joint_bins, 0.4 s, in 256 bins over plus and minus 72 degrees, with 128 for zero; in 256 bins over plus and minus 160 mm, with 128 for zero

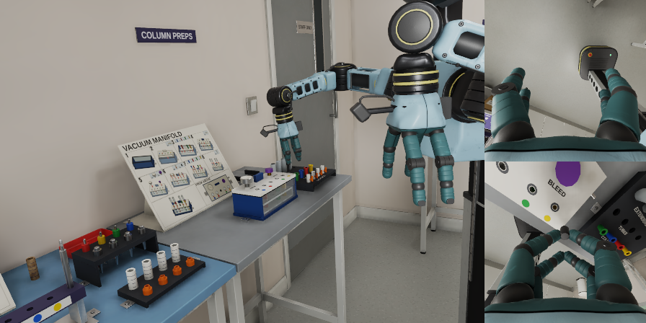R joints 110 65 -113 108 -80 89 -55, 421 -303 140, -14 -2 -99, 11 -99 1, 7, tips 19 -12 130, 19 11 131, -19 4 128, -19 -7 128. L joints 111 104 -82 127 -76 115 -65, 291 417 265, 0 0 -100, 0 -100 0, 112, tips 19 66 131, 19 -66 131, -19 -66 131, -19 66 131. Torso joints 732. Base. Camera 510 972 451, 7 -97 -23, -99 -5 -9

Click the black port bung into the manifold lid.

120 99 132 105 133 123 133 0 128 128 128 128 128 128 128 128 128 128 128 128 128 128 128 128 128 128 128 255 128 128 128 128 128 128 128 128 128 128 128 128 128 128 128 128
